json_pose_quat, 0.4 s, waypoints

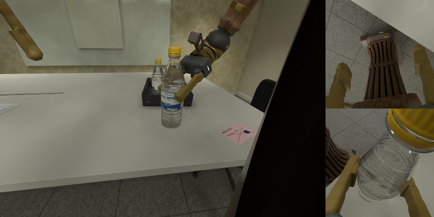R 333 -363 170, 24 78 -58, 96 -29 0, 61. L 426 -66 275, 0 0 -100, 0 -100 0, 100. Camera 144 -73 290, 54 -71 -45, -79 -61 1
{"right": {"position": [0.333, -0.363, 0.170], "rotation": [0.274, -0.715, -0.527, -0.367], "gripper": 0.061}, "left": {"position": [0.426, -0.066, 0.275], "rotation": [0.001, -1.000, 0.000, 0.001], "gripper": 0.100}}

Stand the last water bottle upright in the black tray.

{"right": {"position": [0.415, -0.506, 0.191], "rotation": [0.193, -0.808, -0.371, -0.416], "gripper": 0.056}, "left": {"rotation": [0.001, -1.000, 0.000, 0.000]}}
